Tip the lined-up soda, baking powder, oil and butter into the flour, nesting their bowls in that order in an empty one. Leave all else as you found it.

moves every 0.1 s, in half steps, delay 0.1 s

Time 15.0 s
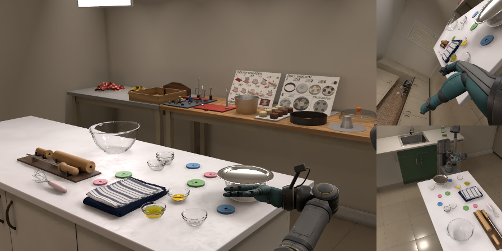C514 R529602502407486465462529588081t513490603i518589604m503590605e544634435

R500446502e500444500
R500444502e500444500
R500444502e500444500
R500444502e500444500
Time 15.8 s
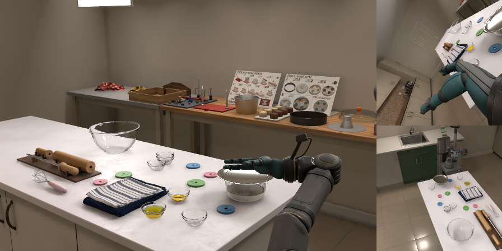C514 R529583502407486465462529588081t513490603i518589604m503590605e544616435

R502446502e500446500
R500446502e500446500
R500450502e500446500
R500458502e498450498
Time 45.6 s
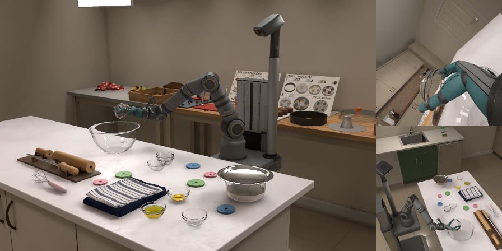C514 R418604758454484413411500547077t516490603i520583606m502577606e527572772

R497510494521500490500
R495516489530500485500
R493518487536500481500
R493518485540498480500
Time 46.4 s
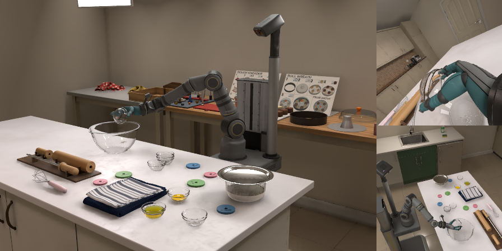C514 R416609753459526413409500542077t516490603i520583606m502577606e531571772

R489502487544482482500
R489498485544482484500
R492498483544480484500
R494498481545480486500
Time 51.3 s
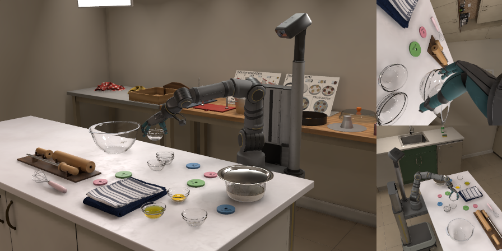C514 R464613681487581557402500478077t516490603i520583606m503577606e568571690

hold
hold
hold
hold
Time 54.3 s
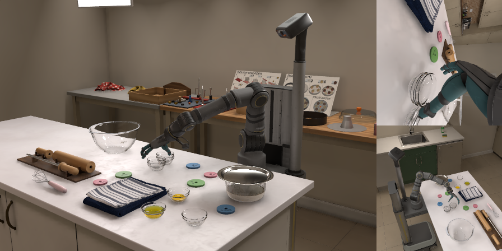C514 R466634674481581555405499469081t513483600i518595601m503595603e570574684

R538486391502454504500t500501500i500499500
R539492389502450504500
R539494389502450504500
R541496389501450506500
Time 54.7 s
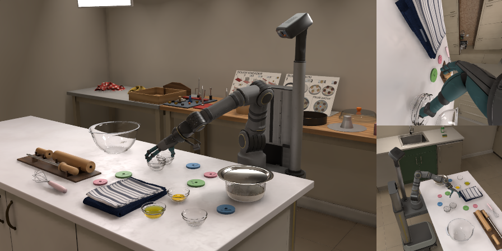C514 R472632656465580549417497445081t513484600i518594601m503595603e575572687

R541496389501450506500
R539496389501450506500
R539498389501450506500
R539498389501450506500
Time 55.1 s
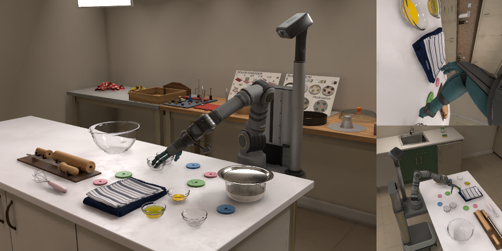C514 R478632637449577538436495423081t513484600i518594601m503595603e576572687

R539498389502450504500
R536498391502450504500
R537496389502450504500
R536498391501450506500
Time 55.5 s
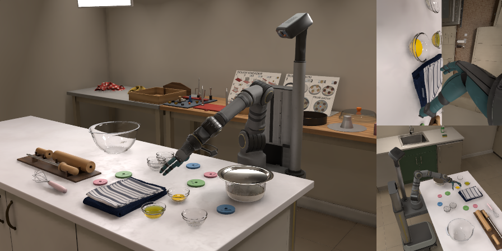C514 R484631618438575523461495408081t513484600i518594601m503595603e573572686

R536498391501450506500
R536498391501450506500
R536498391501450506500
R536498391502450504500
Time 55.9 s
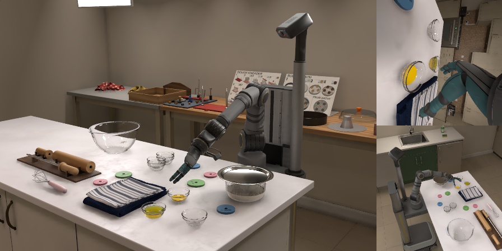C514 R490631599431573505488496401081t513484600i518594601m503595603e568574683

R534498391502450504500
R534500391502450504500
R534500391502450504500
R534500393502450504500
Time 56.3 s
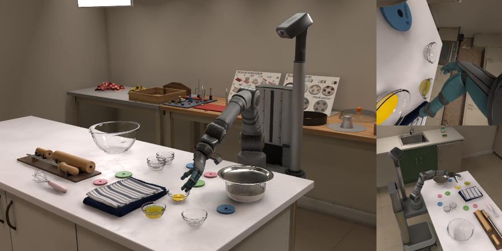C514 R497631579430571487517498401081t513484600i518594601m503595603e557578679

R532498393500450504500
R532498395500450504500
R524498412500456504500
R516500435500466504500
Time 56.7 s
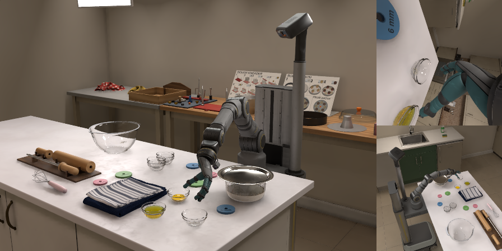C514 R503631561435569469543500410081t513484600i518594601m503595603e547589672

R508500461500478502500
R504500478498486500500
hold
hold
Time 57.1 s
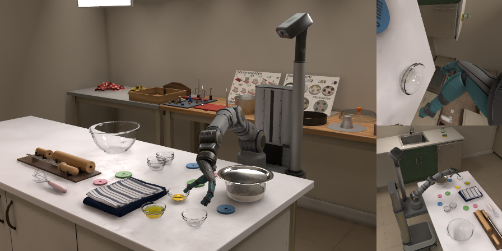C514 R504631556438568462552500415081t513484600i518594601m503595603e543595669

hold
R500500500500500500500
hold
hold
R498522500
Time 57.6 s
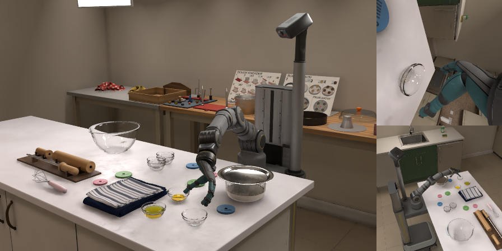C514 R504631555438568462553500415081t513484600i518594601m503595603e543595669

R498544500
R498560500
R498562500
R500556502
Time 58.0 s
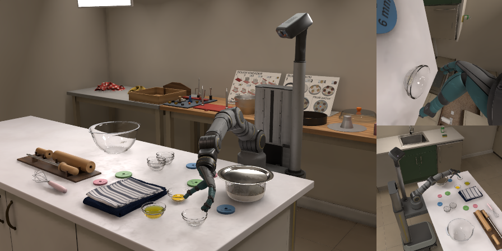C514 R504638555438568462553500415081t513484600i518594601m503595603e542596668

R500546502
R500532502
R498520500
hold
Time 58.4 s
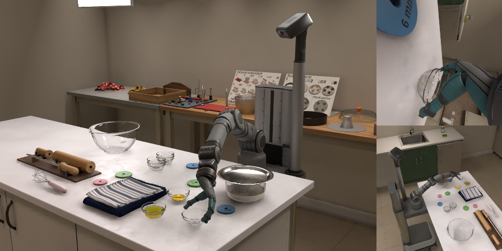C514 R504645555438568462553500415081t513484600i518594601m503595603e541598668

hold
R500500502
R500500502
hold
hold
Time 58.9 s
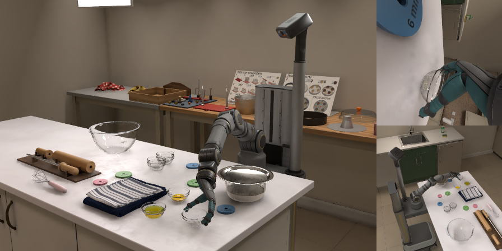C514 R504646555438568462553500415081t513484600i518594601m503595603e541598668

hold
hold
R498498502
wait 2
R500498502t500506503i500491503m500491502
Rt501508504
Rt501508503i501491503m500491502
Rt502511503i500491502m500491501
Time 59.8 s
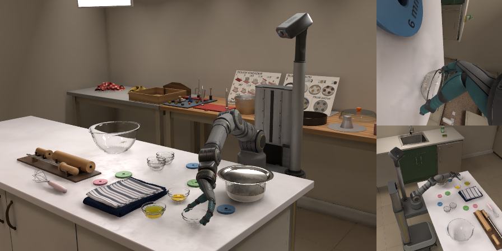C514 R504646555438568462553500415081t513491604i518585604m503587605e541598668

Rt501510502i500491502m500491501
Rt502512501i500491501m500491500
Rt502515502i500491501m499491500
Rt502518502i500491501m499491500
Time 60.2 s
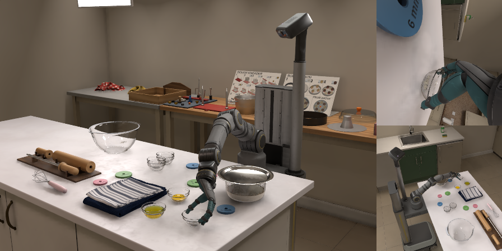C514 R504646555438568462553500415072t515496604i519580605m503582605e541598668

Rt501518501i499491501
hold
Rt500517501
Rt499516501m501490500
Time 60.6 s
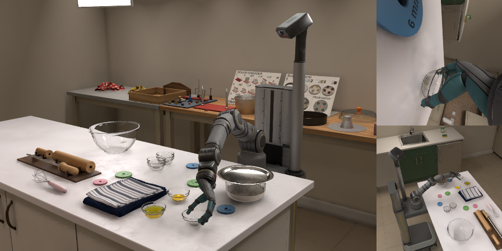C514 R504646555438568462553500415071t516498605i519580605m502582605e541598668

hold
hold
R500488502
R500474502
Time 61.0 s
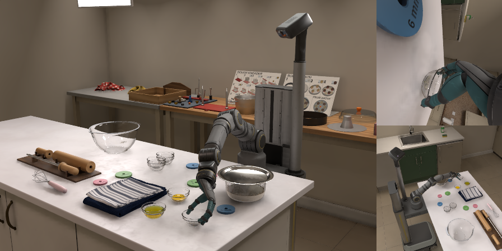C514 R504646555438568462553500415071t516498605i519580605m502582605e541598668

R498452502
R498438502
R500434502
R500440500
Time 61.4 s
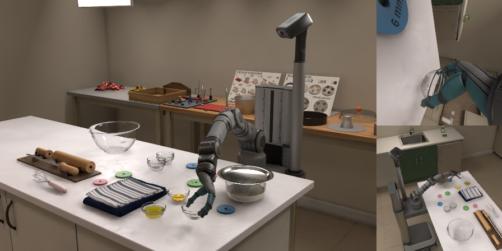C514 R504638555438568462553500415071t516498605i519580605m502582605e542596669

R500460500
R500478502
hold
hold
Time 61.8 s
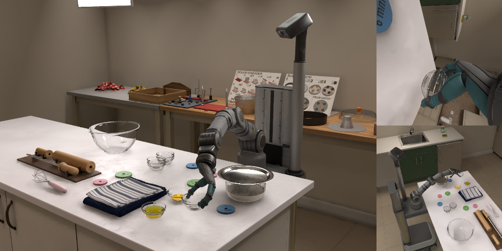C514 R504632555438568462553500415071t516498605i519580605m502582605e543595669

hold
R493488513500504500500
R487476531500508500500
R477462556500516500500
R471454578500520500500
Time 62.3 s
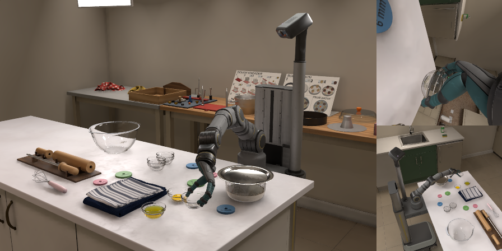C514 R503630558437568463550500414071t516498605i519580605m502582605e543591672

R463454593500524500500
R460458601500526500500
R458464603500526500500
R458468605502526500500
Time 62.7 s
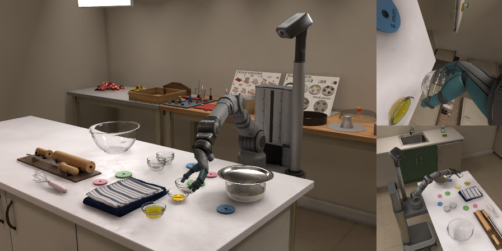C514 R497623573432568472538500408071t516498605i519580605m502582605e548579683

R458472605502526500500
R456476604502526500500
R456478604500526500500
R456480606500526498500
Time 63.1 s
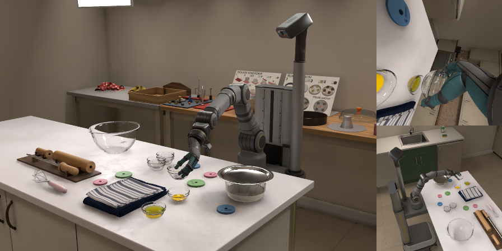C514 R490619591429568482524500403071t516498605i519580605m502582605e553572693

R456482606500526498500
R454484606500526498500
R454486606502526500500
R454488606502526500500
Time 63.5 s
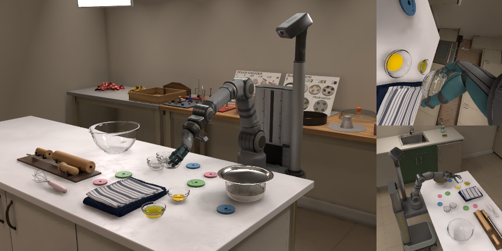C514 R483616609427568492510500400071t516498605i519580605m502582605e558568701

R452488606502526500500
R452490606500524500500
R452490606500524500500
R452492606500526500500
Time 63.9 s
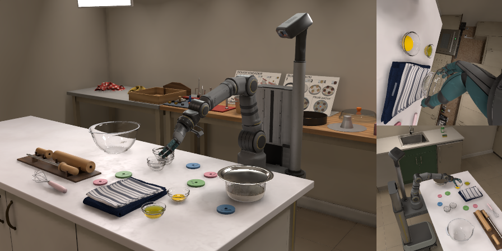C514 R475614627427568503496500400071t516498605i519580605m502582605e563566707

R452492606500526500500
R452492606500526500500
R450492606502526498500
R450492606500526498500
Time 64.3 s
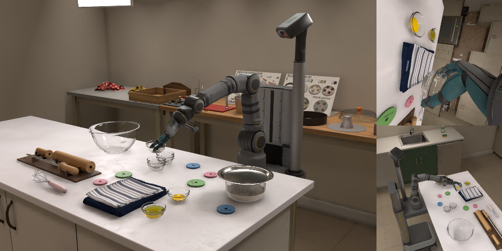C514 R467613645428568514481499402071t516498605i519580605m502582605e565566712

R448492606497530494500
R448488606493532487500
R446484605488536483500
R444484605484538478500
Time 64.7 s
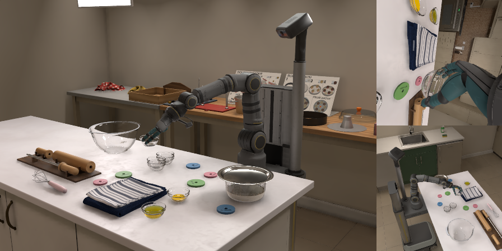C514 R459611663434572524465499406071t516498605i519580605m502582605e565566713

R442484605480540478500
R442484605480540478500
R440484607478540480500
R440484609476540482500
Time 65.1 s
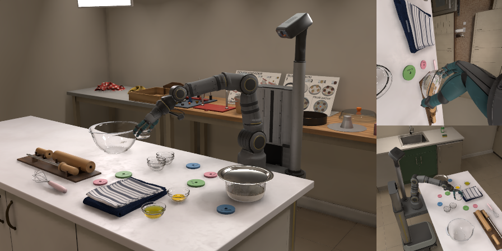C514 R450609680450582528444495417071t516498605i519580605m502582605e560566712

R439484611475540484500
R439484611473540485500
R439484613473540487500
R439486615473540487500
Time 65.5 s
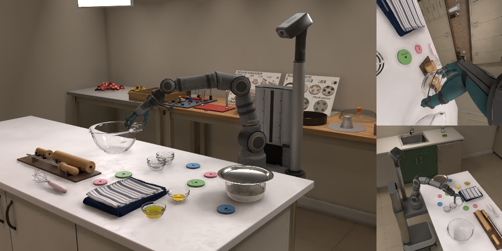C514 R441607699465590525426490434071t516498605i519580605m502582605e551569711

R441488617473540489500
R441488617471540491500
R441488619471540493500
R441490619470540495500
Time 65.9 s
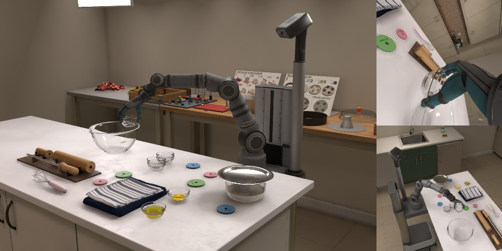C514 R431605718476596516412486455071t516498605i519580605m502582605e539574714

R443498617470538497500
R447506612468538499500
R457512596466534499500
R467516575462532500500
